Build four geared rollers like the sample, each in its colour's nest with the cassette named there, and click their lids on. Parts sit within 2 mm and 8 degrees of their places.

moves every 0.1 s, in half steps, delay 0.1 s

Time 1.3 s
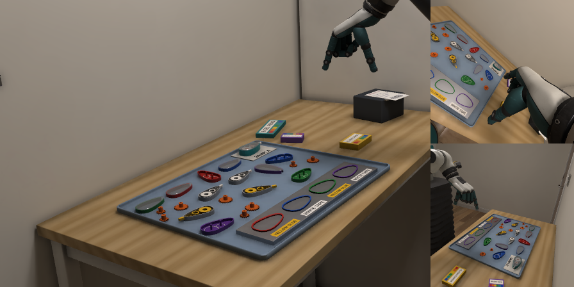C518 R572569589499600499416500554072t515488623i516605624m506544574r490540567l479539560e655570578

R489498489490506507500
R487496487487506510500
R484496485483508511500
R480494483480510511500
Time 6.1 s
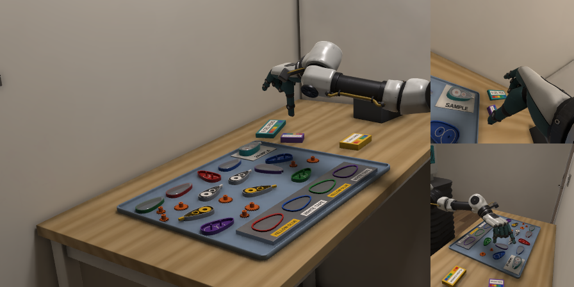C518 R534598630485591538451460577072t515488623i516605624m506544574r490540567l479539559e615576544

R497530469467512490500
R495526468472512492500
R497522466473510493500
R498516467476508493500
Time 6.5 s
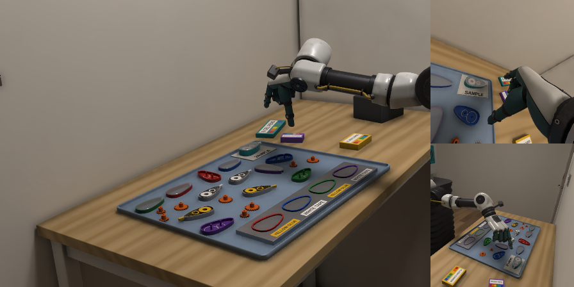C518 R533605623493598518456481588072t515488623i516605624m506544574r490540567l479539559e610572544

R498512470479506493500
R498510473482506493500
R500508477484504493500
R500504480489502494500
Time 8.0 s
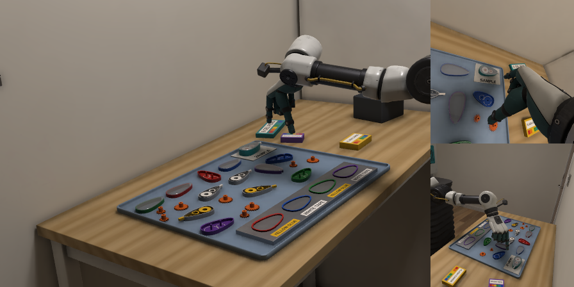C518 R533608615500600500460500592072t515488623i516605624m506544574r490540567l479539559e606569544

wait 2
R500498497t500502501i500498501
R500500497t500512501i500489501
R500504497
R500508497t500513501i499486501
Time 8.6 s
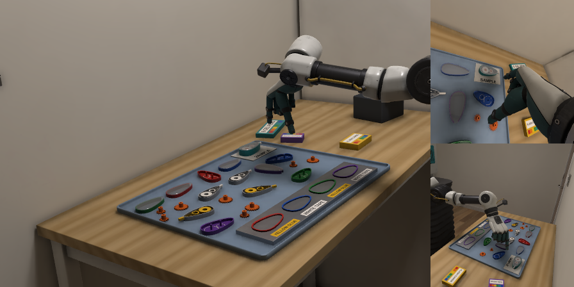C518 R533609615500600500460500592063t515493624i516598625m506544574r490540567l479539559e606569544

R501510499i499487500
R501510499t500506498i500487500
R501510499t500509500i500489500
R500510497t500511500i500495500
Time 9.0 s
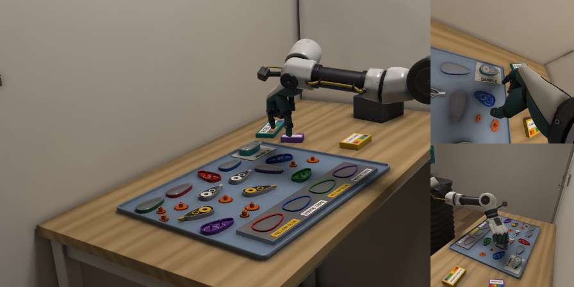C518 R533612615500600500460500592043t515505624i515582625m506544574r490540567l479539559e606569544

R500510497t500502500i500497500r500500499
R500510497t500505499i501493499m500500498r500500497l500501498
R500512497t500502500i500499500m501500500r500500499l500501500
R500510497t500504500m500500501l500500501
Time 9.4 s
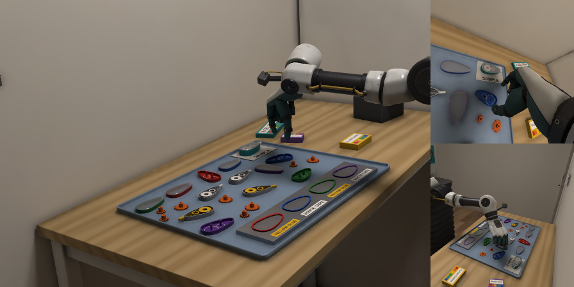C518 R533615615500600500460500592032t515513624i515575625m506544573r490540565l479539558e607569544

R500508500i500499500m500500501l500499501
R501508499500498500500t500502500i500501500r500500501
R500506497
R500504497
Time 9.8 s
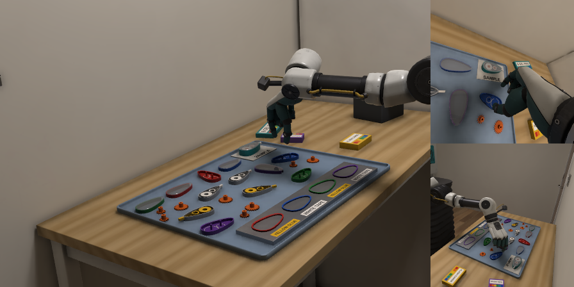C518 R533617615500600500459500591029t515515624i515576625m506544574r490540566l478539559e607569544

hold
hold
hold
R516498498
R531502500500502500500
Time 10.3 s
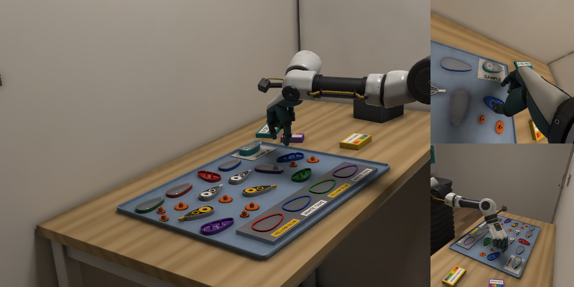C518 R533618615500600500459500591030t515516624i515577625m506544574r490540566l478539559e607570544

R540506500
R537506500
R524504498
hold
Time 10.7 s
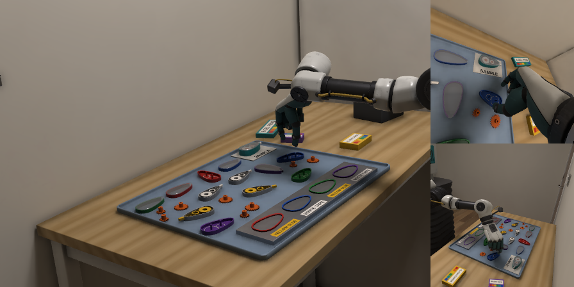C518 R540620616500600500460500592030t515516624i515577625m506544574r490540566l478539559e613575543

hold
hold
hold
R500514497
R500530497
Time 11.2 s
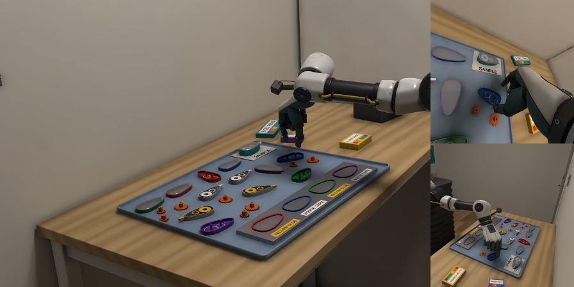C518 R540620616500600500460500592030t515516624i515577625m506544574r490540566l478539559e613575543

R500540497
R500538497
R500530497
R501520499
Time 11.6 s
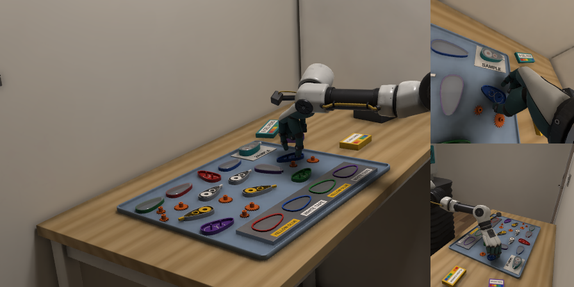C518 R540629616500600500460500592030t515516624i515577625m506544574r490540566l478539559e613575543

R501508499
hold
hold
R501502496i500502500
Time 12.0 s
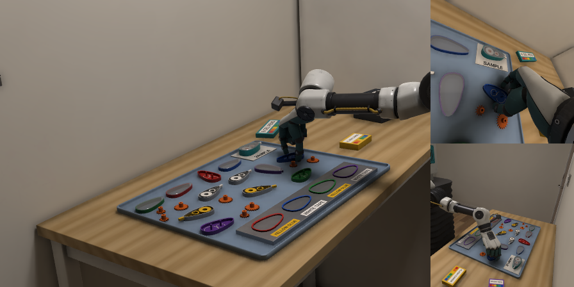C518 R540630616500600500460500592029t515516624i515576625m506544574r490540566l478539559e613574543

R501498496t500505500i500496500
hold
Rt500505500
Rt500504500i500495500
Rt500504500
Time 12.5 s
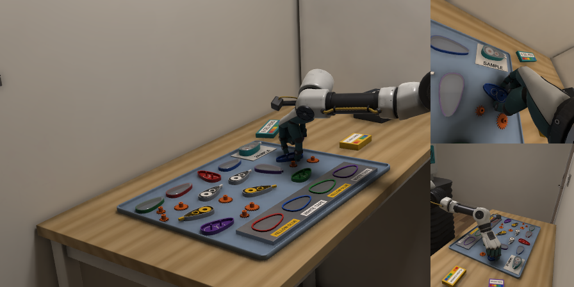C518 R540630616500600500460500592024t515520624i515575625m506543574r490540566l478539559e613574543

Rt500504500i500495500
Rt499500500i500498500
Rt500504499i501494499m500500499r500500499
R503492497t500506499i501491499m500500497r500500497l501500497
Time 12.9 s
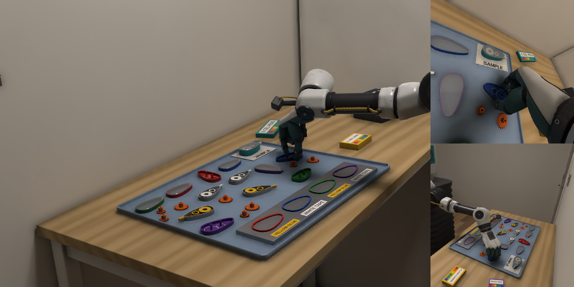C518 R540630616500600500460500592022t515522625i515575626m506543574r490540566l478539559e613575543

R503478497
R506460497500494500500t501507499m500500497r500500497
R516446496500480500500m500500497r500500497l501501497
R534448494500462500500m500500497
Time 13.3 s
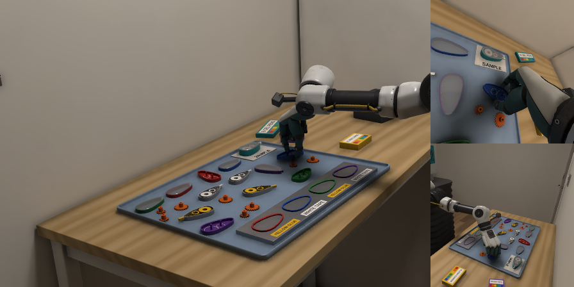C518 R541625615500600500457500590021t515522625i515573626m506543571r490540563l479539557e615576543

R551456491500444500500m500500497r500500497
R564470490500430500500m500500497r500500497l500501498
R569482490500422500500
R571490488500418500500m500501498r500501498
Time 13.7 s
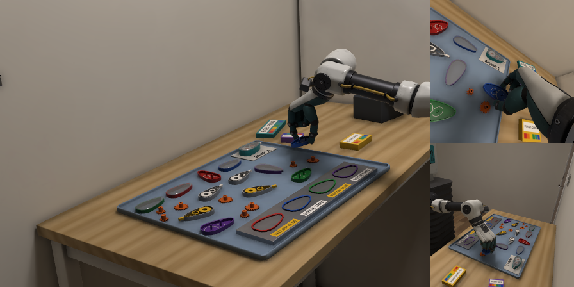C518 R552618614500600500425500566021t515522625i515573626m506544567r490540559l479540553e630583546

R572494487499416501500
R572496487499416501500
R573496488499416501500
R571498488497418500500m500500499r500501499l500501499
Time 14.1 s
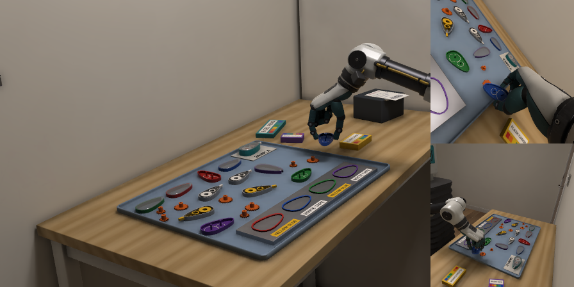C518 R566617612500600501401500513021t515522625i515573626m506545565r490541558l479541553e649583558

R568500488499422499500
R556502491499434499500
R545504494497450500500
R528502497497470500500
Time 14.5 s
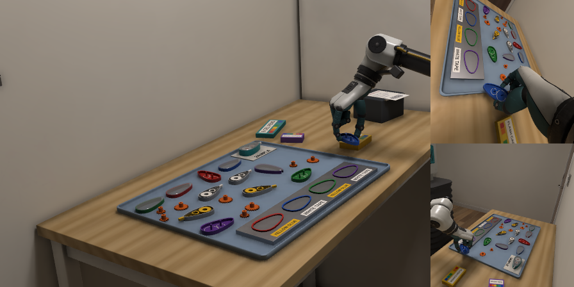C518 R579618610500600501407500463021t515522625i515573626m506545564r490542557l478542552e658578568

hold
R503498497500496500500
R500498497500500500500
hold
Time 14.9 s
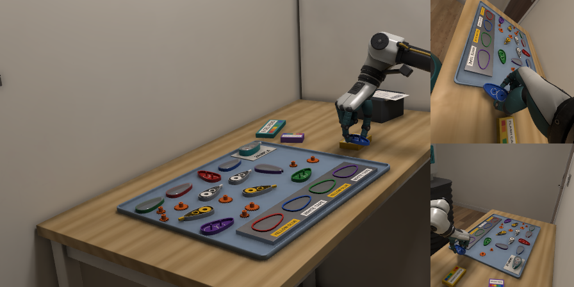C518 R581619609500600500411500455021t515522625i515573626m506545564r490542557l478542552e659578569

hold
B499499504
B498496511
B497493520
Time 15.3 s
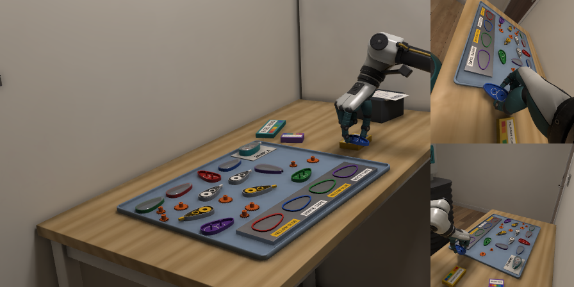C518 R580619609500600500411500454021t515522625i515573626m506545564r490542557l478542552e658578569

B496491528
B495489536
B494486544
B493483551
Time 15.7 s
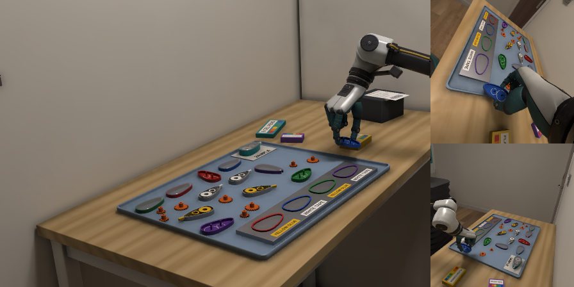C518 R571619605500600500417500445021t515522625i515573626m506545564r490542557l478542552e653578574

B492481557
B491480563
B491478568
B490477573
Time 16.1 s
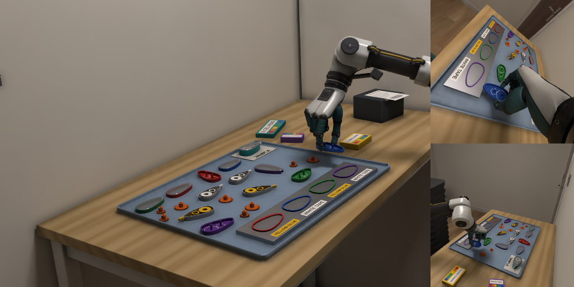C518 R557619596500600500428500430021t515522625i515573626m506545564r490542557l478542552e643578581

B490475576
B490474580
B489474581
B489474582
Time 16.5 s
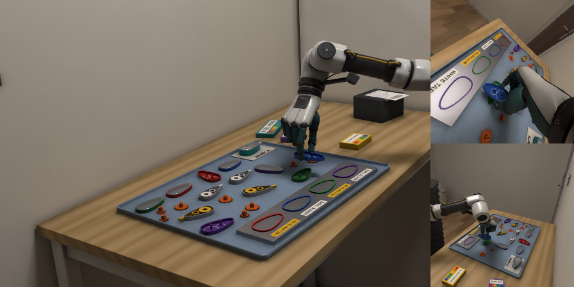C518 R541619581500600500447500415021t515522625i515573626m506545564r490542557l478542552e629578586

B489473583
B489472584
B489473582
B490474580
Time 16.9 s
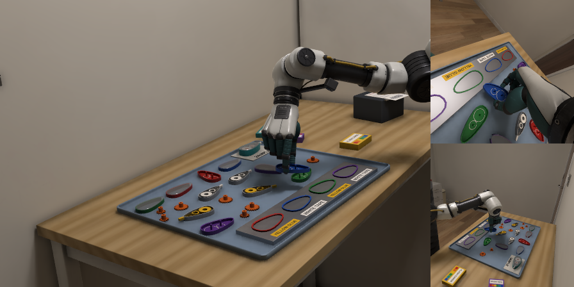C518 R530619561500600500470500405021t515522625i515573626m506545564r490542557l478542552e613578588

B490475577
B490477572
B491478568
B491479564
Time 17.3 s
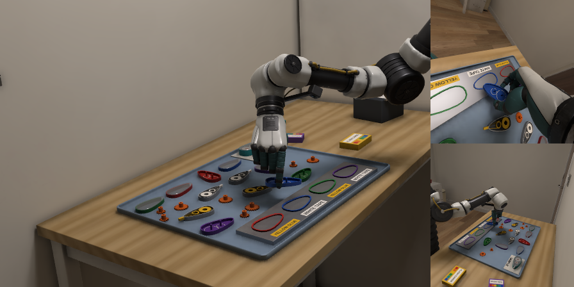C518 R523619542500600500491500400021t515522625i515573626m506545564r490542557l478542552e598578586

B492482558
B493484551
B494486543
B495488536
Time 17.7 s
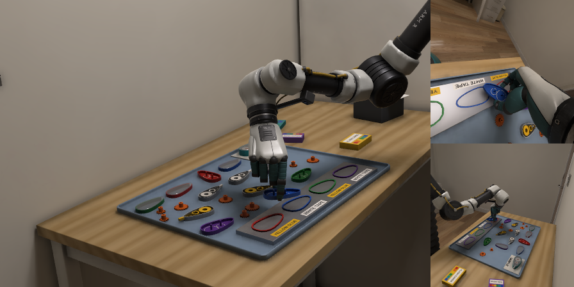C518 R521619528500600500507500400021t515522625i515573626m506545564r490542557l478542552e589578583

B496491529
B497493522
B498496513
hold
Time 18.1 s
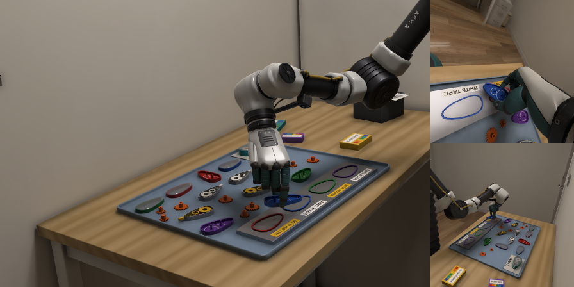C518 R521619521500600500514500401021t515522625i515573626m506545564r490542557l478542552e585578581

hold
R503496500500498500500 B500500500
R507494510500488500500
R513492521500474500500
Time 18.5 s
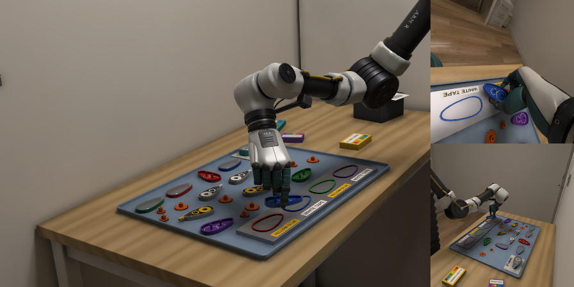C518 R522618522500600500517500402021t515522625i515573626m506545564r490542557l478542552e584577582

R522492538500456500500
R529494548500442500500
R532498553500434500500
R533502552500436500500
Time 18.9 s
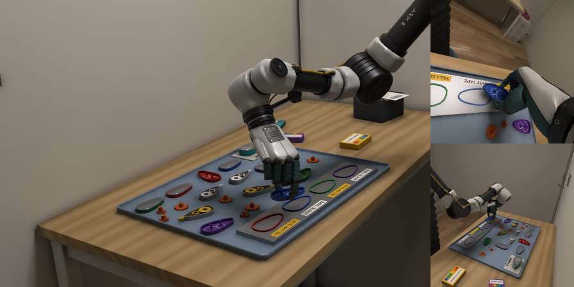C518 R527618531500600500552500415021t515522625i515573626m506545564r490542557l478542552e581575585

R526510542500448500500
R520516531500462500500
R510524515500480500500
R506528506
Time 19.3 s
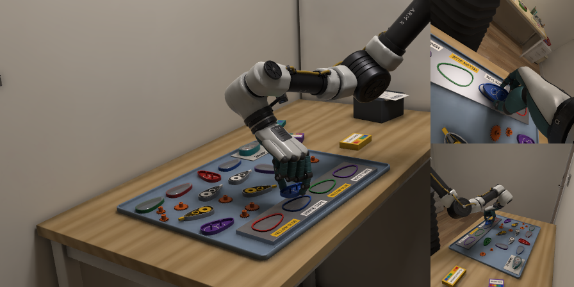C518 R530622537500600499574500432021t515522625i515573626m506545564r490542557l478542552e581575585

R504518499
hold
R503498500
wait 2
R504496493500498500500
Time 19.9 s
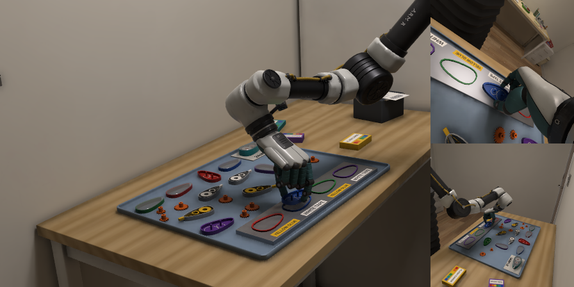C518 R531625537500600500574500433021t515522625i515573626m506545564r490542557l478542552e582575584

R507496487
hold
R504498496
hold
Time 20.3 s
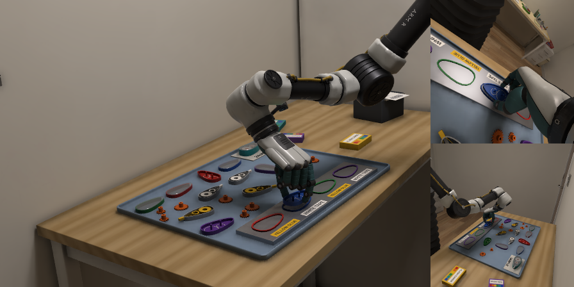C518 R531625536500600500575500433021t515522625i515573626m506545564r490542557l478542552e582576582

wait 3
R503498500
R504502499
R503504500
R503504500
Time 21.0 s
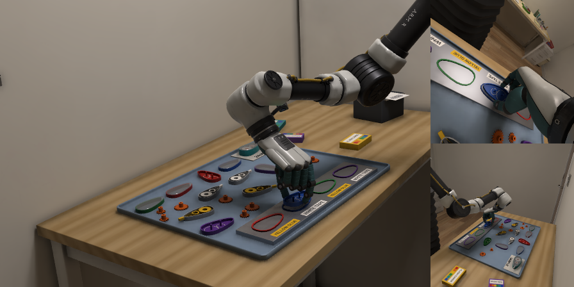C518 R532625536500600500575500433021t515522625i515573626m506545564r490542557l478542552e582576582

R501502499
hold
hold
hold
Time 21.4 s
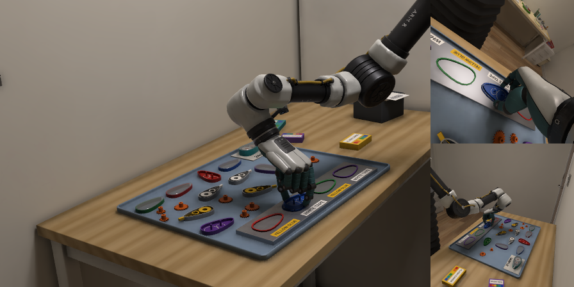C518 R531626536500600500575500433021t515522625i515573626m506545564r490542557l478542552e583576582

Rt501506499i500495499
Rt500502500i500498500
Rt500499500i500501500
Rt500497500i501503500
Rt500495500i500505500
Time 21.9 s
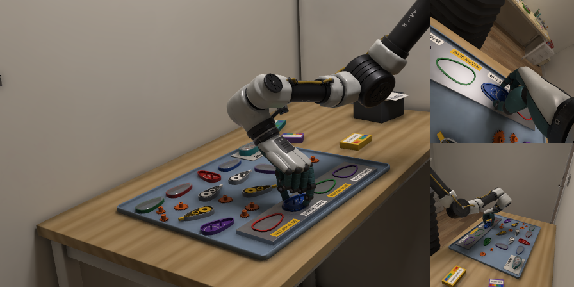C518 R531626536500600500575500433024t515521625i515574626m506545564r490542557l478542552e583576582

Rt500492500i500507500m500499504r500500503l500500502
Rt500494500i500505500m500499507r500499504l500498505
Ri500502500m500499507r500499503l500499504
Rm500500505r500498504
